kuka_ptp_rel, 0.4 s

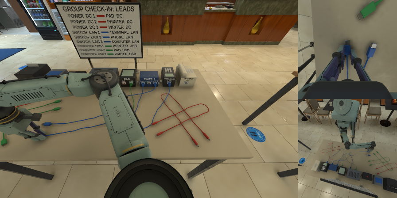R joints -21 100 -88 88 99 -92 7, 462 509 820, 1 0 -100, 98 21 1, 15. Torso joints 564. Base. Head 0 46. Camera 237 0 1294, 70 0 -72, 0 -100 0

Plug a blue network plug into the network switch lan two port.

PTP_REL {A1 0.55, A2 1.81, A3 3.25, A4 -0.57, A5 1.83, A6 -2.23, A7 0.11}
GRIP(0.0)
